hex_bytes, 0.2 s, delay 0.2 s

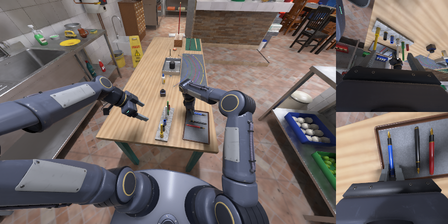R 180 619 505, 33 94 -10, -27 0 -96, 16. L -124 440 363, 54 82 19, -33 0 94, 90. Camera 638, 0 77 63, 100 0 0

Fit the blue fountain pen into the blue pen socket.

8007FF8007F58037FAFFE8008008008008008002F1
